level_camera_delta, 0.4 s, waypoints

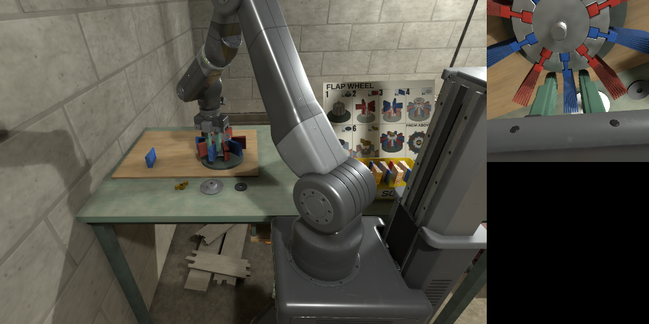R -121 463 828, 0 100 0, 94 0 -34, 25. Base. Camera 558, -2 54 84, 100 3 0

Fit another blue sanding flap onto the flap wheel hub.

R486451501500498500500 B500500500
